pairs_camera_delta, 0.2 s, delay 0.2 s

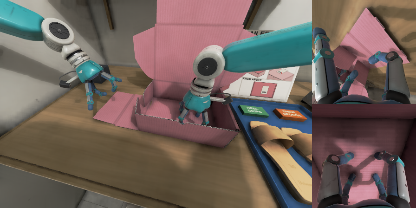R 132 58 399, -1 75 66, -84 35 -41, 66, tips 0 -39 123, 40 0 123, 0 40 123, -40 0 123. L -180 -40 406, 49 73 47, -84 25 49, 37, tips 0 22 110, 95 0 109, 0 -28 111, -93 0 111. Base. Head 12 41. Camera 321, 0 -75 -66

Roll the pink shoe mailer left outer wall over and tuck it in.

R: position x=+0 y=+13 z=+10 rotation rx=+0.0 ry=+0.1 rz=-0.3 grip=+2 thumb thumb_x=+0 thumb_y=-1 thumb_z=+0 index index_x=-9 index_y=+0 index_z=+1 middle middle_x=+0 middle_y=+1 middle_z=+0 ring ring_x=-12 ring_y=+0 ring_z=+2 | L: position x=+1 y=-2 z=+1 rotation rx=-0.2 ry=+0.0 rz=-0.1 grip=+6 thumb thumb_x=+0 thumb_y=+6 thumb_z=+1 index index_x=+2 index_y=+0 index_z=-2 middle middle_x=+0 middle_y=+0 middle_z=+0 ring ring_x=-3 ring_y=+0 ring_z=-3 | base forward=+0 left=+0 turn_left=+0.0
